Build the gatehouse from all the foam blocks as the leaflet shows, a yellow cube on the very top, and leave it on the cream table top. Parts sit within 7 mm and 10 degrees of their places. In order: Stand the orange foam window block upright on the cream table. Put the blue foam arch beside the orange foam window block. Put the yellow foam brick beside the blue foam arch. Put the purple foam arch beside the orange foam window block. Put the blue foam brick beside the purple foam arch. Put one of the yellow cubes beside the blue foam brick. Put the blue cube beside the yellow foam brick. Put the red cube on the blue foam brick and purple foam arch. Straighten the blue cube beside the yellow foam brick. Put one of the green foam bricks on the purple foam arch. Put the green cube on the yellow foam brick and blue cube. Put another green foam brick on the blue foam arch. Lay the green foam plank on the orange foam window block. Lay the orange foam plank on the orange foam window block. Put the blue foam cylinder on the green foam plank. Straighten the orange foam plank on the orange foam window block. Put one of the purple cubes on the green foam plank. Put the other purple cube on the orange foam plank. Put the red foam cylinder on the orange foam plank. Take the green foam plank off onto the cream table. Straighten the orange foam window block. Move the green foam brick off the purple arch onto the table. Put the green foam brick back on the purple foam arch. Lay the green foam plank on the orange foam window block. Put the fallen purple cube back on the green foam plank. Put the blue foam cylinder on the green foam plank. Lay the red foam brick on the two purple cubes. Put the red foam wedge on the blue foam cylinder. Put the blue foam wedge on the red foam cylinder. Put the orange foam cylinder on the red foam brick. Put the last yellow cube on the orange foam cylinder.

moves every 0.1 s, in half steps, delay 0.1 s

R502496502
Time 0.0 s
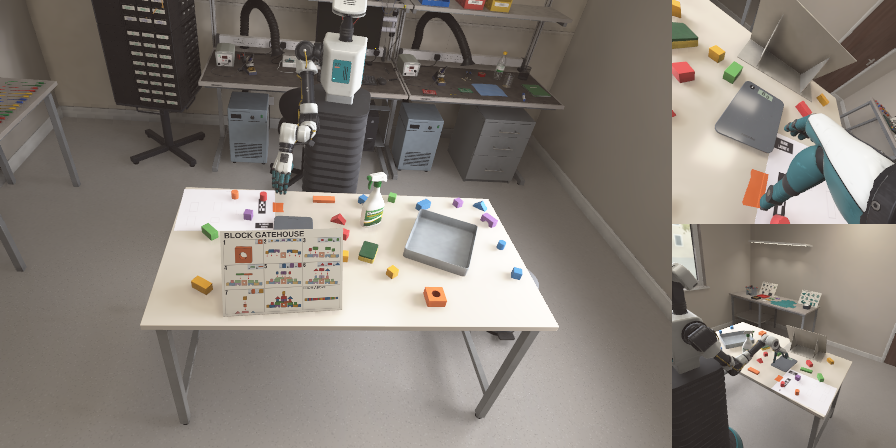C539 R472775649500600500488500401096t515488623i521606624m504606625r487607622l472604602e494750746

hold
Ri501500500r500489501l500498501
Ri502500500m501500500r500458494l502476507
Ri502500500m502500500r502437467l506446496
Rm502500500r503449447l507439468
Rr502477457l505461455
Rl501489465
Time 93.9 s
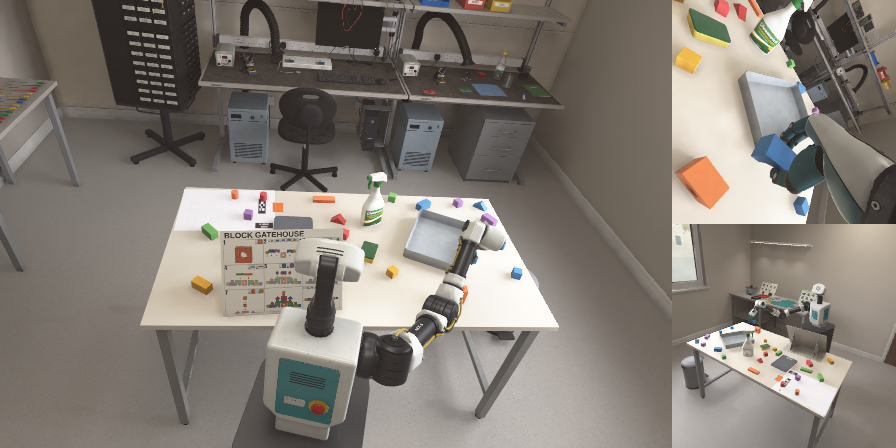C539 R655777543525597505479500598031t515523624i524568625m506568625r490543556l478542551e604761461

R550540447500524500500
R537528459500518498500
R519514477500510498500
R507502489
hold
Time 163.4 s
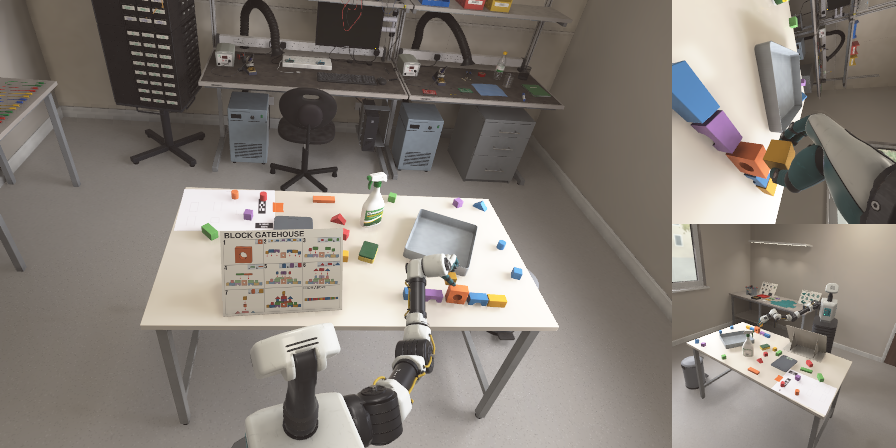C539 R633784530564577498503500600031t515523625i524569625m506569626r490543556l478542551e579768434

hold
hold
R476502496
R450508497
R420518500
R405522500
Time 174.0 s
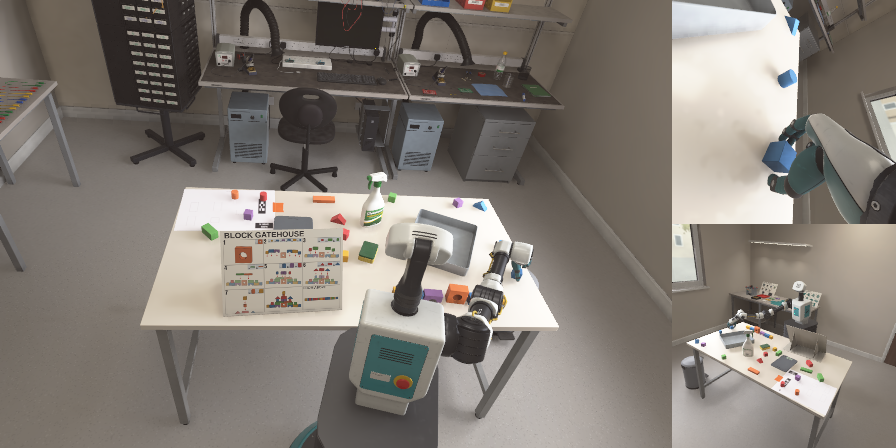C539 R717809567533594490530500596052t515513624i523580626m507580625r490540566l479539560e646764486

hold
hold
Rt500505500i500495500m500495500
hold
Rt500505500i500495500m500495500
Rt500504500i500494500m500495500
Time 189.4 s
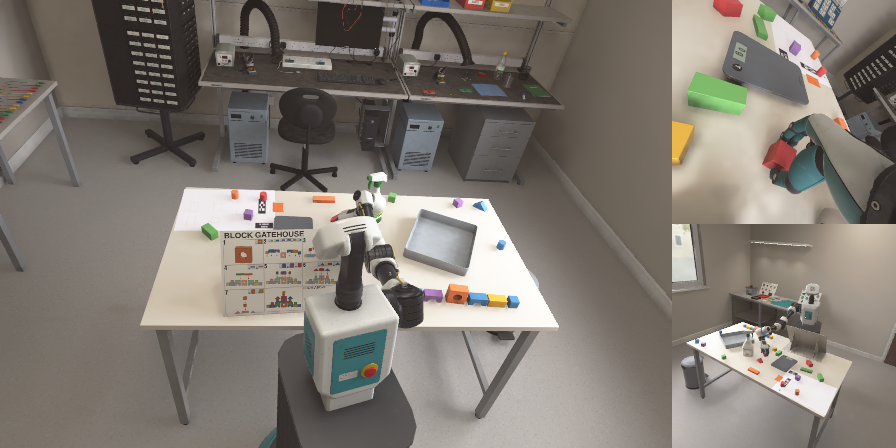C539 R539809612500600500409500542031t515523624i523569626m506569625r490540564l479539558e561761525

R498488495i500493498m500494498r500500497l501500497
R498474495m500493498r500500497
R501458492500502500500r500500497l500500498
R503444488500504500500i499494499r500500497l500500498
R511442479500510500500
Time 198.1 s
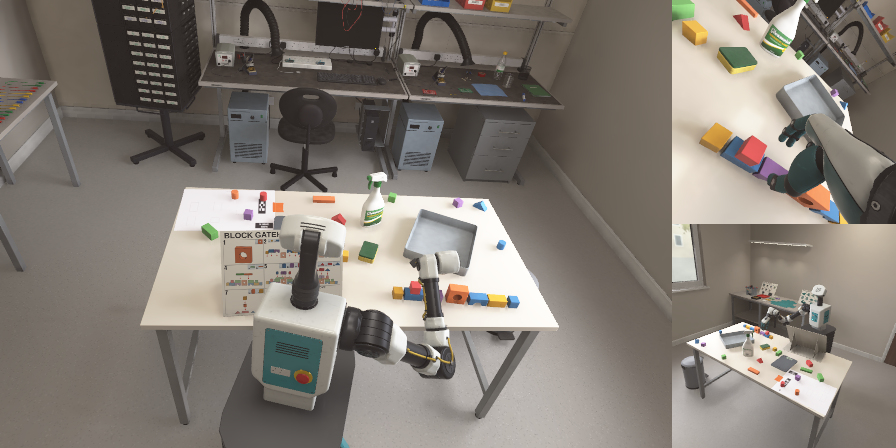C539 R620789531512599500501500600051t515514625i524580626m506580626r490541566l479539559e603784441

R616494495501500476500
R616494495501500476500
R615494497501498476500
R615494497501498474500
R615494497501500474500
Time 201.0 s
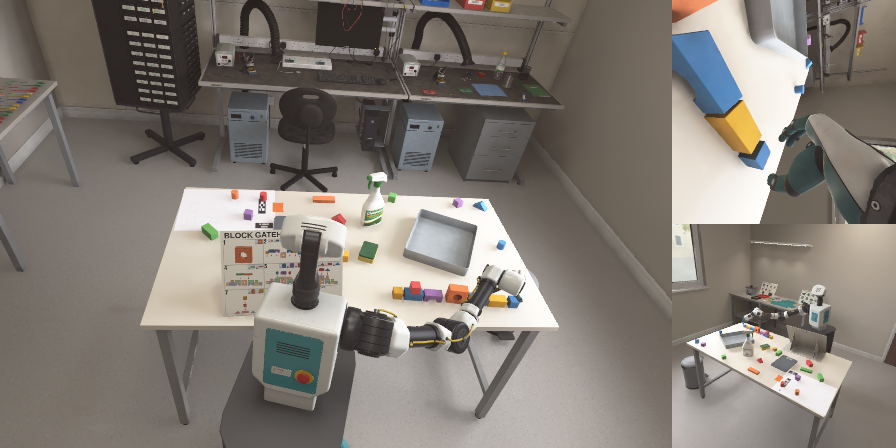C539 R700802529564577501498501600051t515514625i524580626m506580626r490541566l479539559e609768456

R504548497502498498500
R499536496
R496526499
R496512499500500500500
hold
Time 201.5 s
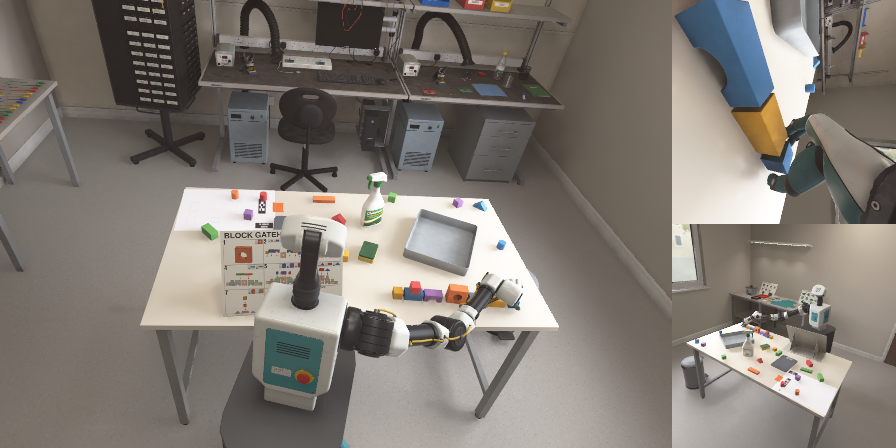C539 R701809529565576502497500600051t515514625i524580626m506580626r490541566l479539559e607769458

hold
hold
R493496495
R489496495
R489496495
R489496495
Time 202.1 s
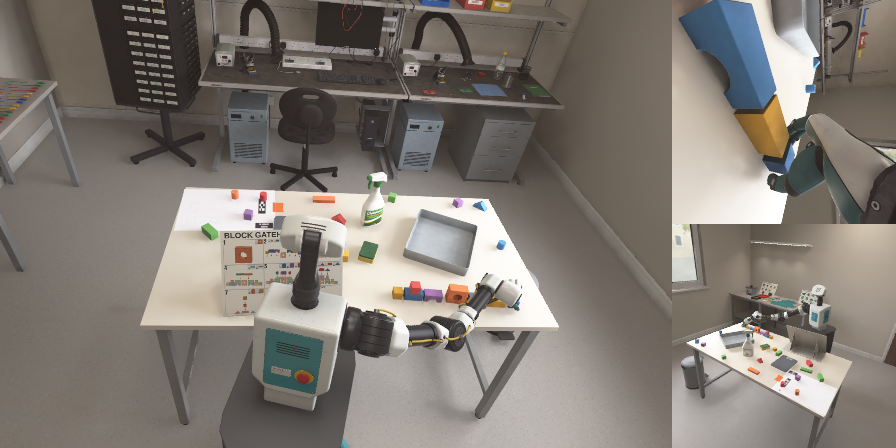C539 R700809529564577502497500600051t515514625i523580626m506580626r490541566l479539559e607770456

hold
R494496497i501499500
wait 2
Rt500505500i500495500m500494500
hold
Rt500505500i500495500m500494500
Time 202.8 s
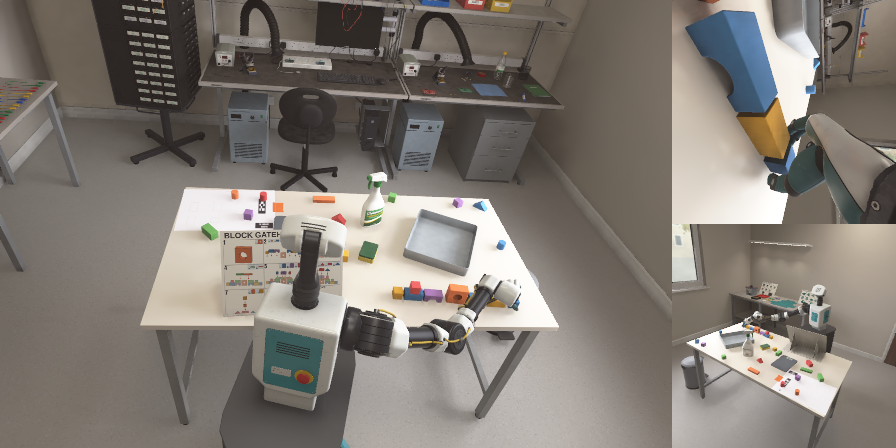C539 R699809529564577502497500600044t515517625i523577626m506576626r490541566l479539559e607771456

Rt500505500i500495500m500494500
Rt500505500i500495500m500494500
Rt500505500i501495500m500494500
Rt500506500i501494500m500494500
Rt500500499i501494499m500499499
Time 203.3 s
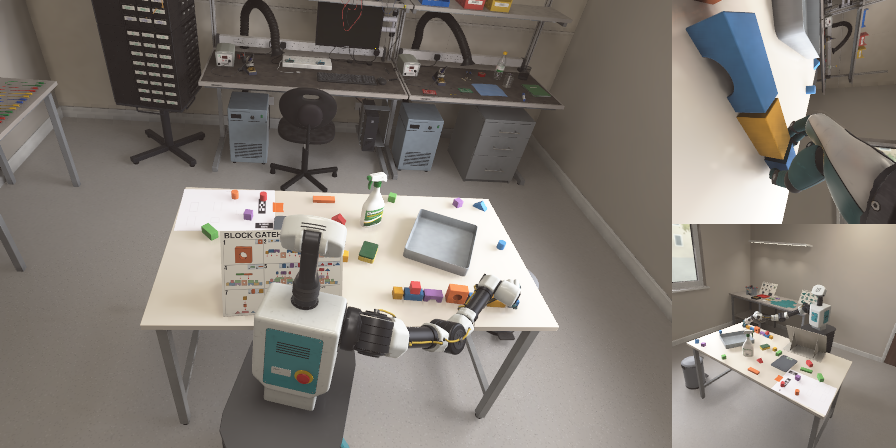C539 R699809529564577502497500600034t515522625i523572626m506569626r490541566l479539559e607771456

Ri500494500
Rt500506499i500498500m500496499
Rt500512498i500498499m500494499r500500499l500500499
Rt501517497i499496499m500493498r500500497l501500497
Ri499495499m500492498
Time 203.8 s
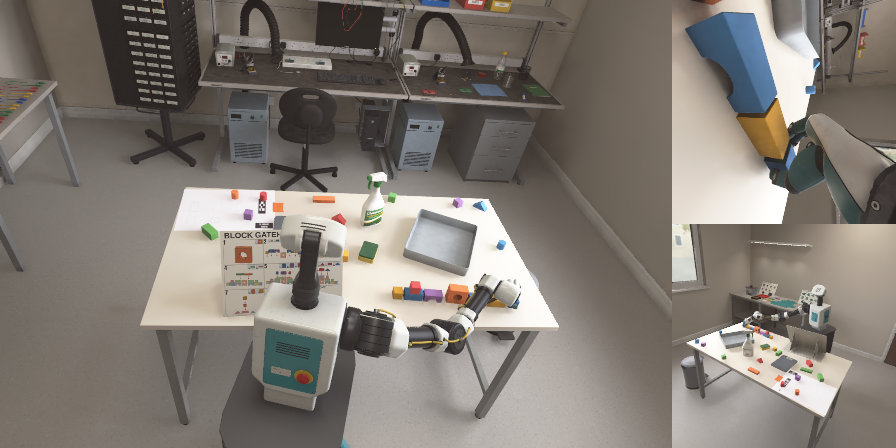C539 R699809529564577502497500600031t515523625i524569625m506568626r490541565l479539559e607771456

R496492497m500492497r500500497l501501497
R492492497r500500497l501500497
R488492500t501512498i500495499l500500498
R486494500t500511498i500496499m500494498r500500497l500500498
R490498499l500501498
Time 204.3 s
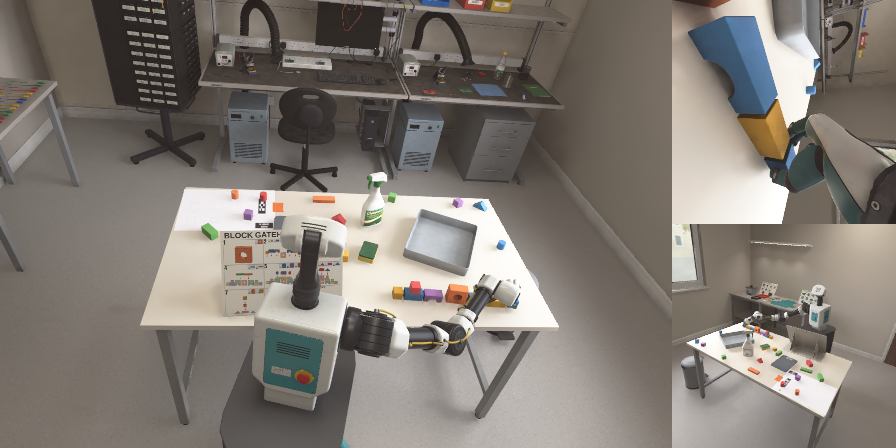C539 R698809529564577502497500600031t516523625i524569626m506568626r490540560l479539554e607772454

R494500497r500501497
Rl500501498
hold
Rt500512498m500493498r499501499l500501499
Rt501514497i500495499m500492497
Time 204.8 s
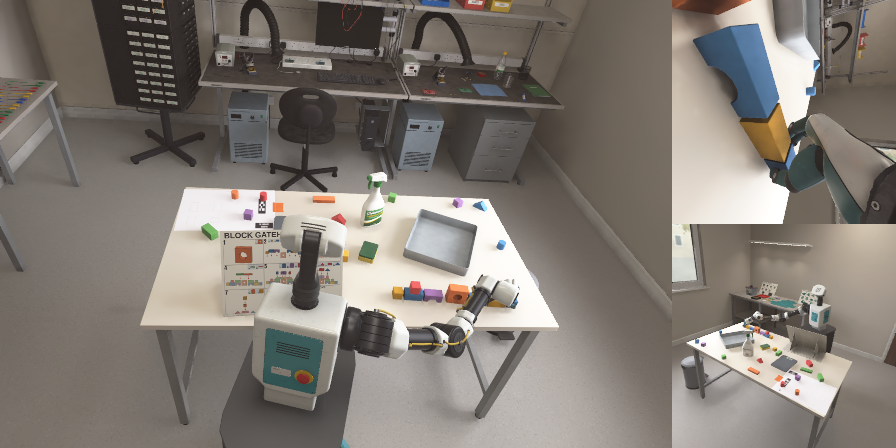C539 R698809529564576502497500600031t515523625i523569625m506568626r490542557l479541552e607772454

Rt501515497r500501499l500501499
Rr500501499
Rt500511498i500496499m500494498
Rt500504500i500499500m500498500
Rt500499500i500501500m500501500r500499501l500500501
Rt500497500i500503500m500503500
Rt500495500i500506500m500505500
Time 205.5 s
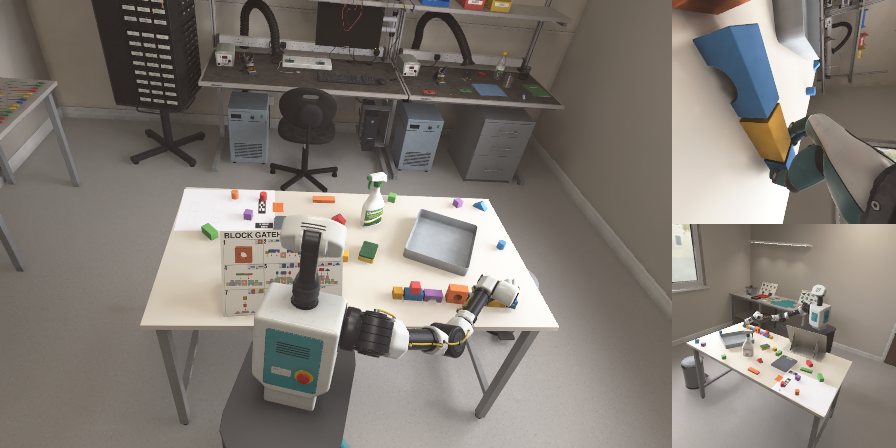C539 R698809529564576502497500600034t515521625i523569625m507570626r490542557l478542551e607772454

Rt500490499i500513500m500512499r500498503l501498503
Rt500493499i500514500m500509499r500499506l500499503
Ri501512500l501498505
Rt500501500i501508500r500500503l500500503
Rt500501500r500500502l500500503
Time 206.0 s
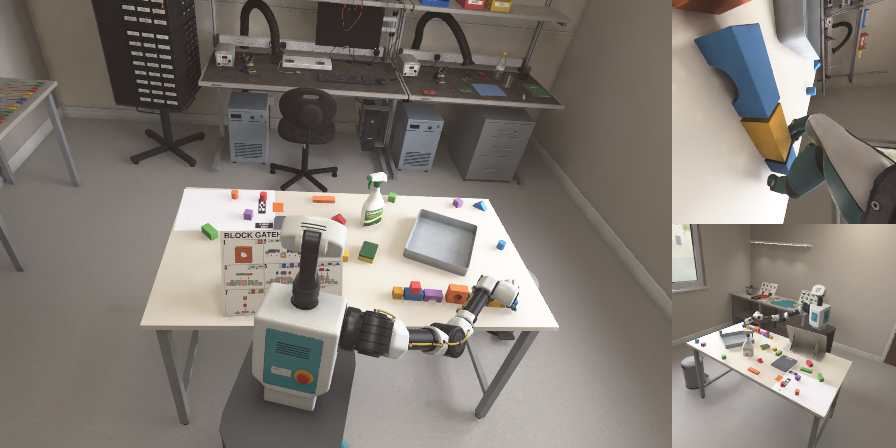C539 R698809529564577502497500600054t515513624i523584625m507580625r490540563l478540556e607772454

R498494498i501502500r500500502l500500502
R498484498i501500500r500500502
R496470499i501499500r500500502
R496452499500500500500i500496500l501500501
R492442497501500504500i500495500
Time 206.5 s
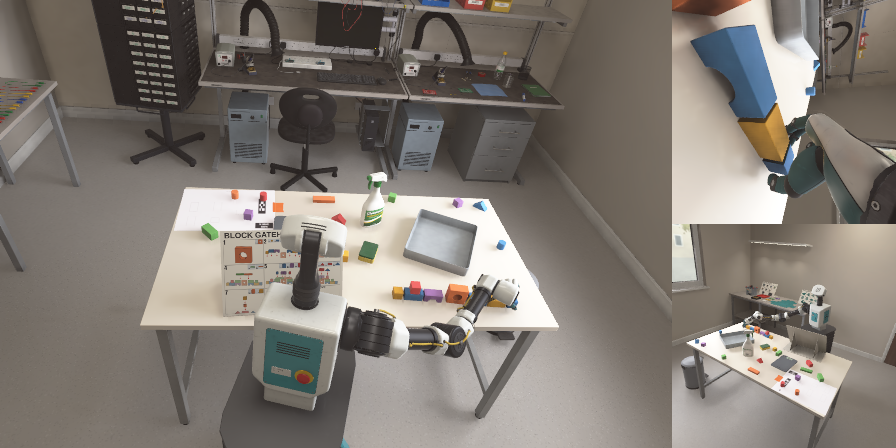C539 R698807529564577502497500600054t515514624i524585625m507580625r490540565l478540558e608772453

R483434492500498512500
R472430490499498522500
R464438489499498524500i500499500
R464452489499498522500
R473474492
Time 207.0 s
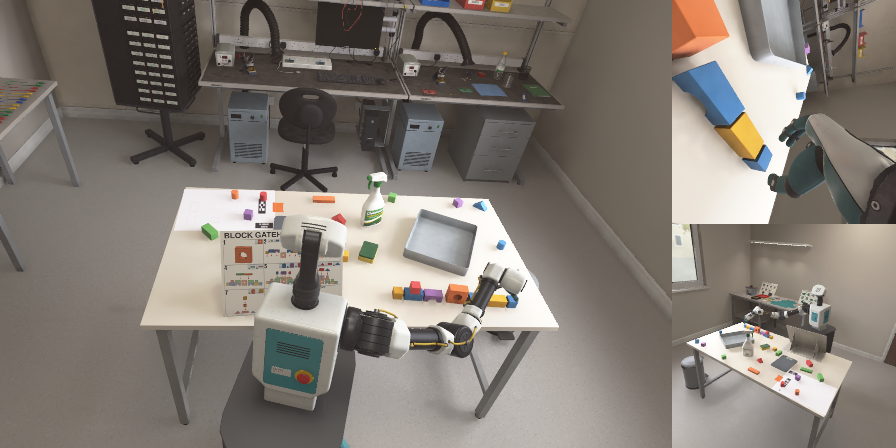C539 R692793528554584502496500600052t515514624i524580625m507580625r490540566l479540559e612767450

R487484496499498506500
hold
hold
hold
B497499500
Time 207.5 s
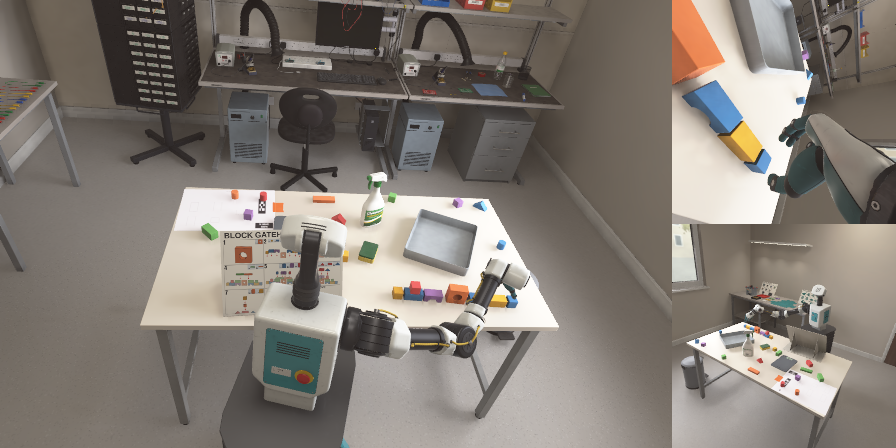C539 R690791527550587502495501600051t515514624i524580625m507580625r490540566l479540559e612766450

B488497500
B474493500
B461489499
B452487499
B447486499
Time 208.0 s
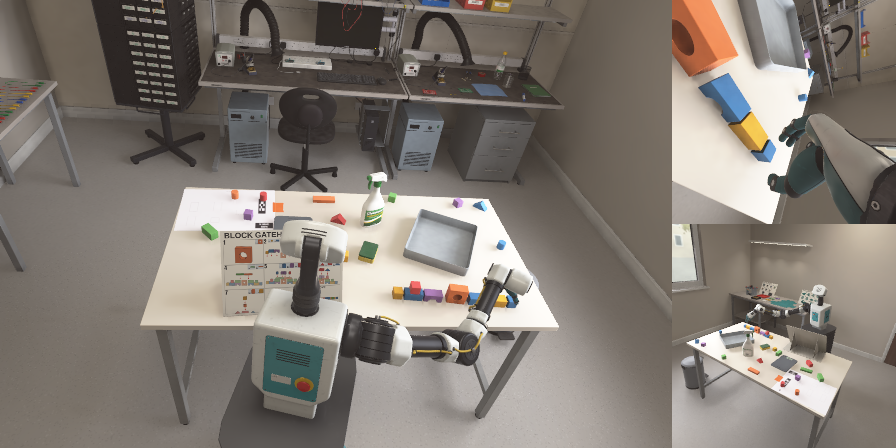C539 R691791515550587502495501600051t515514624i524580625m507580625r490540566l479540559e614766433

B445485499
R494498503 B449486499
B456488500
B465490500
B478494500
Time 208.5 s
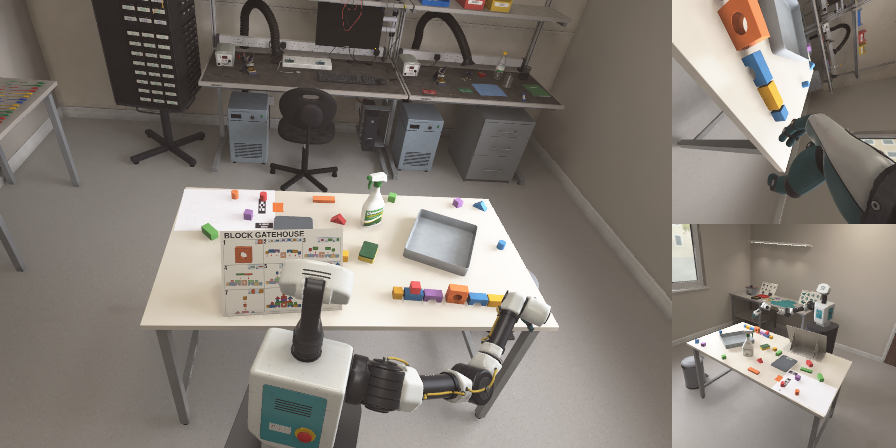C539 R693791485550587502495500600051t515514624i524580625m507580625r490540566l479540559e615766409

hold
hold
hold
hold
hold
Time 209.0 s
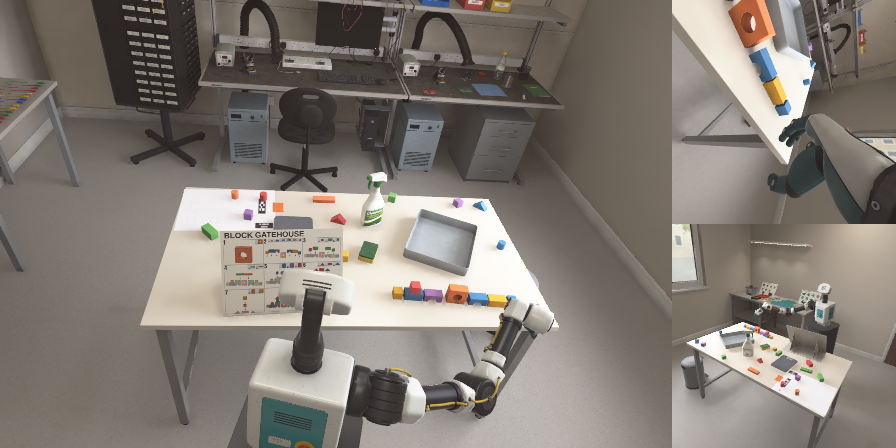C539 R693792485550587502495501600051t515514624i524580625m507580625r490540566l479540559e615766407

hold
hold
hold
hold
B500501499
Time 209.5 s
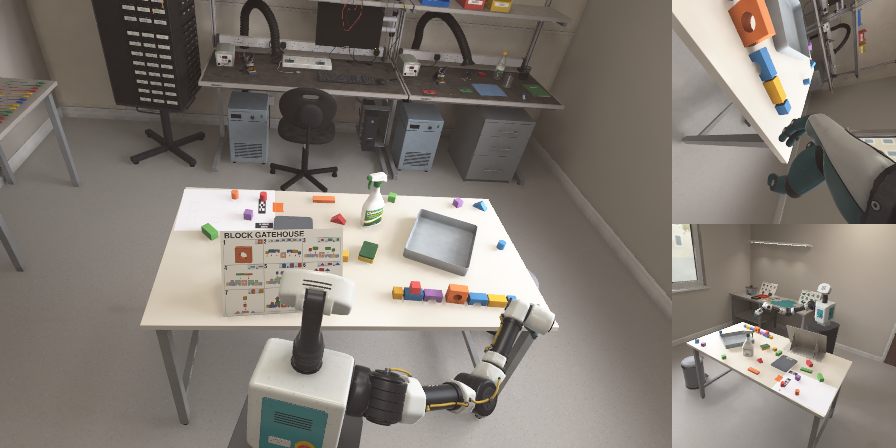C539 R693791484550587502495501600051t515514624i524580625m507580625r490540566l479540559e615766407

B499505498
B498510496
B497514494
B496518492
B495523491
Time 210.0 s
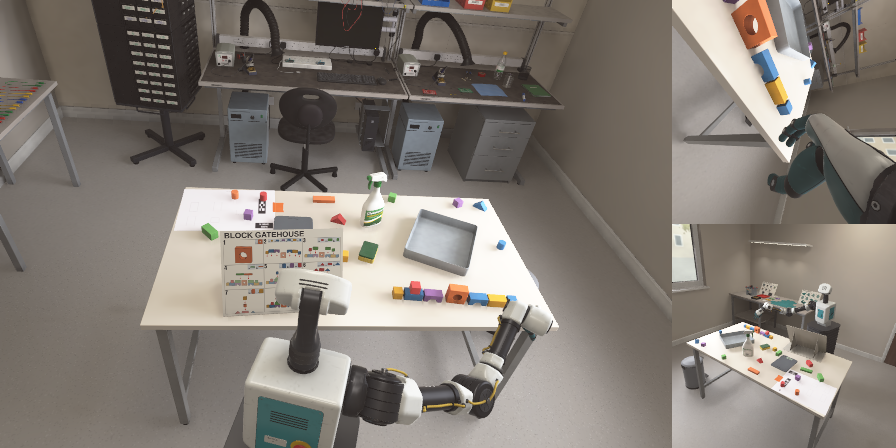C539 R689791481550587501497501600051t515514624i524580625m507580625r490540566l479540559e610766404

B494528489
B493532487
B492536485
B492541483
B491544482
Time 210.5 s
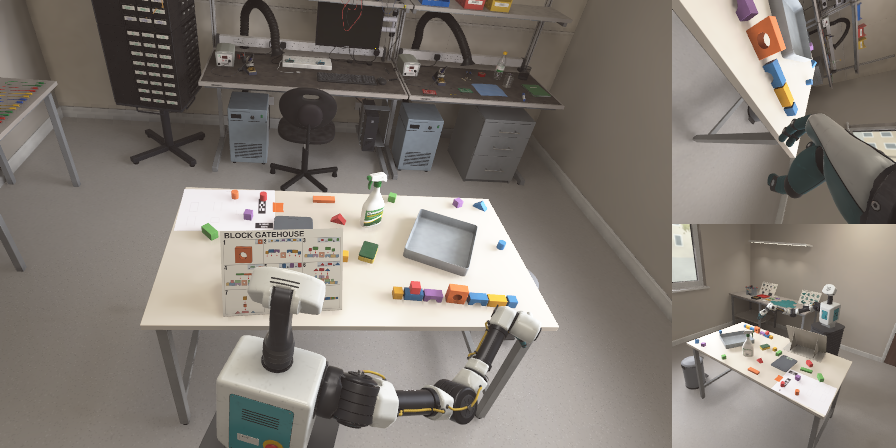C539 R678791472550587499501500600051t515514624i524580625m507580625r490540566l479540559e593766399

B490548480
B489552479
B489555478
B488559476
B488561475
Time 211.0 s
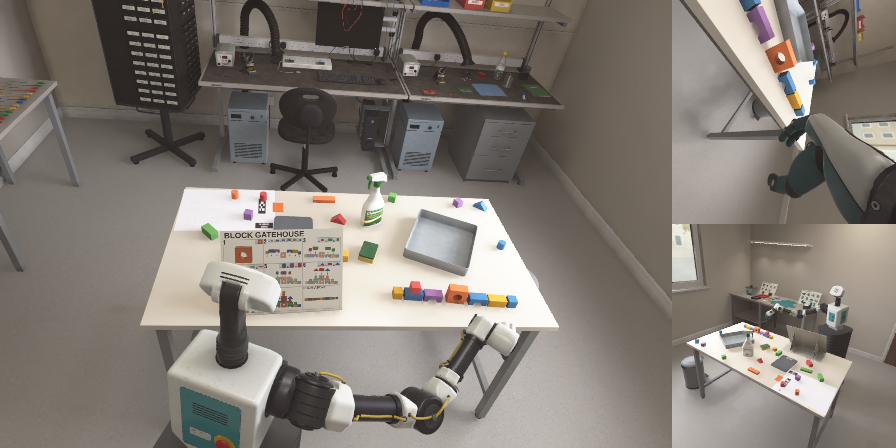C539 R655791458550587495510500600051t515514624i524580625m507580625r490540566l479540559e566766392

B488564474
B487567473
B487568472
B486570471
B486572470
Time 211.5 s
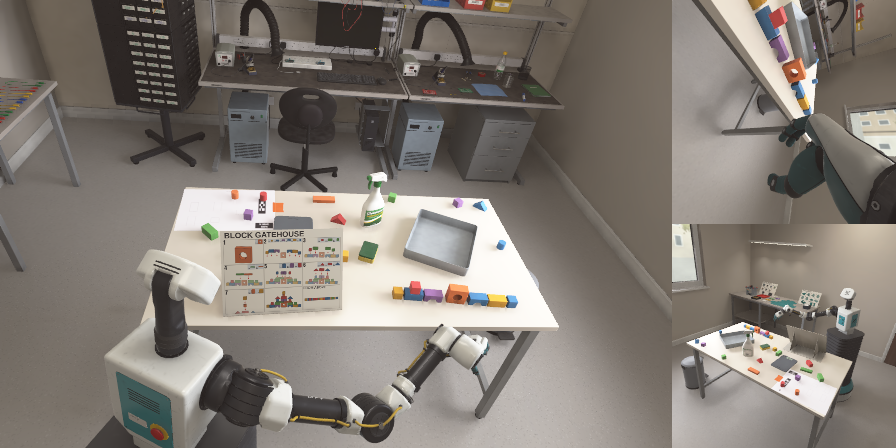C539 R629791444549587490518500598051t515514624i524580625m507580625r490540566l479540559e532766387

B486574470
B486576469
B485577469
B485577468
B485577468
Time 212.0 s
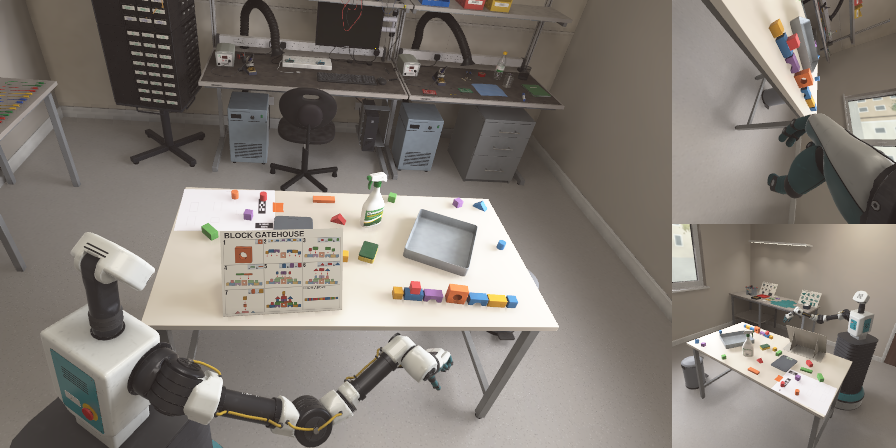C539 R592791430548587484530500595051t515514624i524580625m507580625r490540566l479540559e492766385

B485577468
B485577469
B485577469
B485576469
B486575469
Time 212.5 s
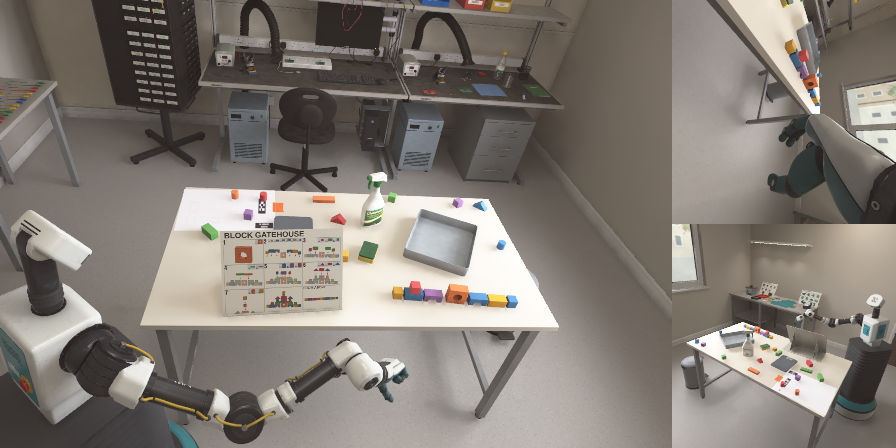C539 R557791420546587479541500591051t515514624i524580625m507580625r490540566l479540559e452766387

B486574470
B486572471
B486570471
B487568471
B487565473
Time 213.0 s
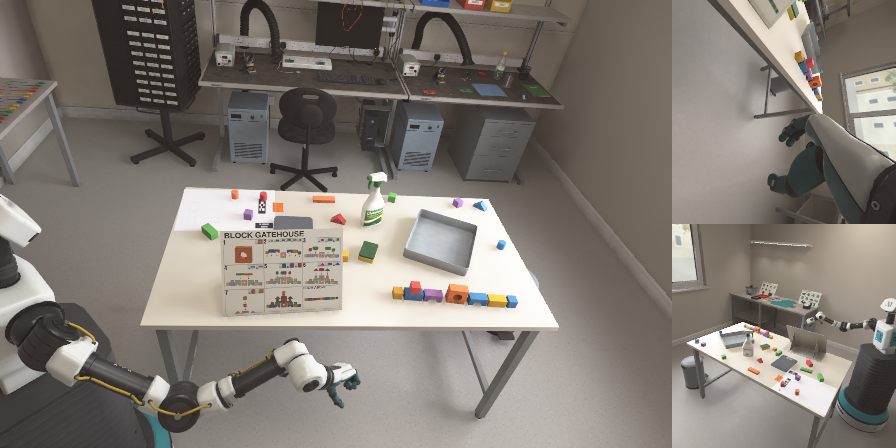C539 R523791415543587474551500586051t515514624i524580625m507580625r490540566l479540559e415766393

B487564474
B488561476
B489558477
B489554478
B490551479
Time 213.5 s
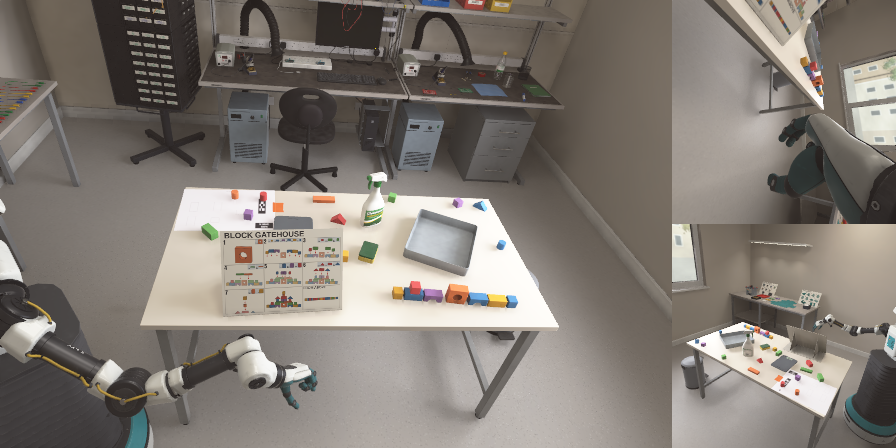C539 R494792414540587470558501581051t515514624i524580625m507580625r490540566l479540559e385766402

B491546481
B491542482
B491539484
B493535486
B494531487
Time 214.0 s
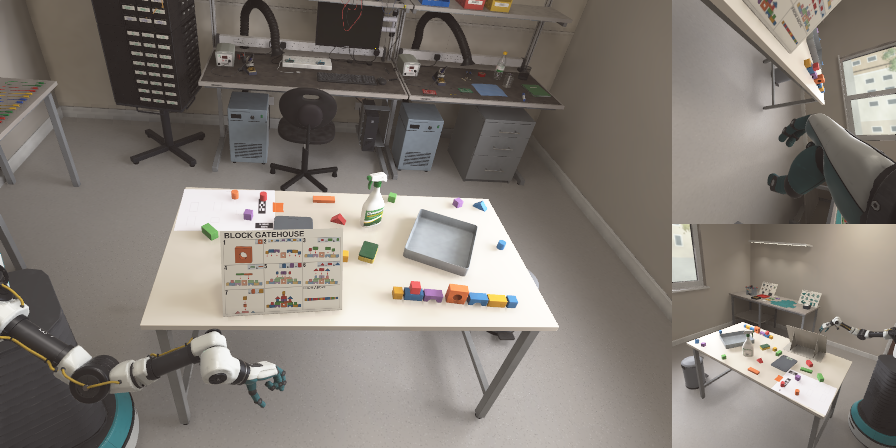C539 R474791415539587468563500578051t515514624i524580625m507580625r490540566l479540559e364766409

R497496500 B494527489
B495522491
B496517493
B498512495
B498508497
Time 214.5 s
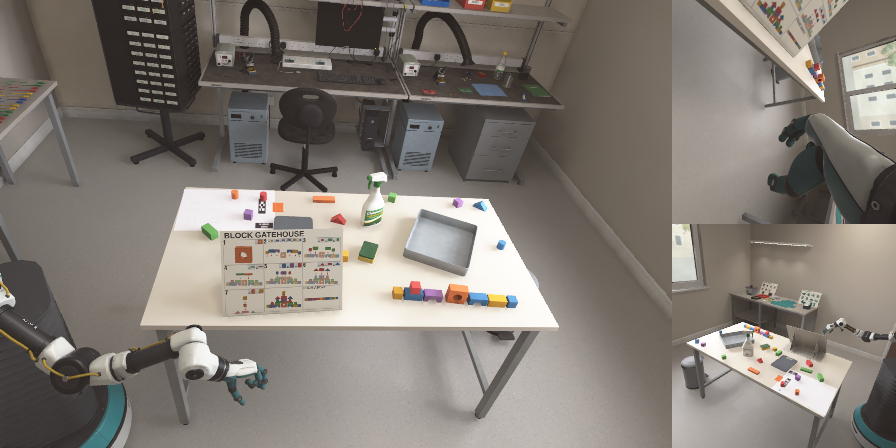C539 R464791415538587467565500576051t515514624i524580625m507580625r490540566l479540559e354766413

hold
hold
hold
hold
hold
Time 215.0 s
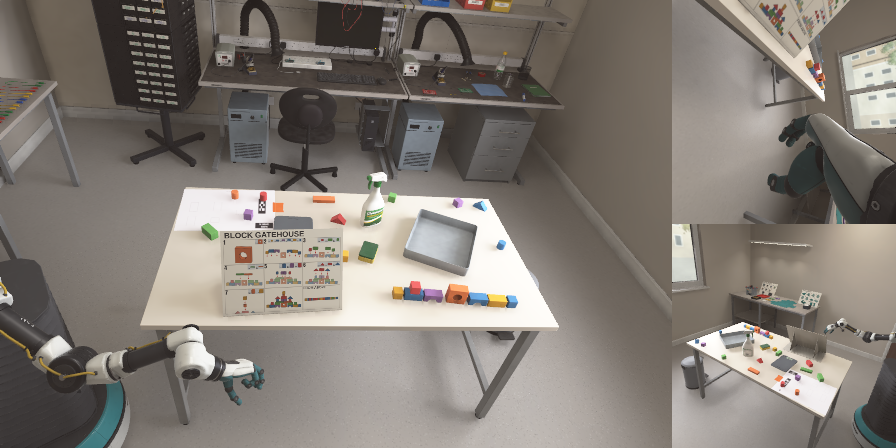C539 R463792415537587467566500575051t515514624i524580625m507580625r490540566l479540559e353766414

hold
hold
hold
B500501500
B501503499
